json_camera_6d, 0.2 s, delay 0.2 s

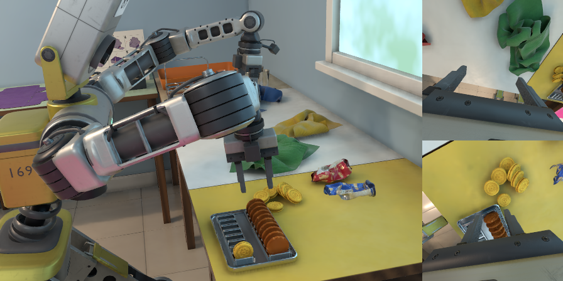R 101 98 982, 16 92 37, 99 -16 -5, 49. L 104 -142 1315, -6 94 32, 21 33 -92, 110. Base. Camera 514, -7 -93 -35
{"right": {"position": [0.101, 0.098, 0.982], "rotation": [-0.008, -0.370, 0.929, 0.986, -0.156, -0.054], "gripper": 0.049}, "left": {"position": [0.104, -0.142, 1.315], "rotation": [0.976, -0.007, 0.217, 0.207, 0.329, -0.921], "gripper": 0.110}, "base": [0.000, 0.000, 0.000]}

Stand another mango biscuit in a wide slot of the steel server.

{"right": {"position": [0.119, 0.089, 0.992], "rotation": [0.432, -0.521, 0.736, 0.808, -0.138, -0.573], "gripper": 0.049}, "left": {"position": [0.104, -0.142, 1.315], "rotation": [0.976, -0.007, 0.217, 0.207, 0.329, -0.921], "gripper": 0.110}, "base": [0.000, 0.000, 0.000]}
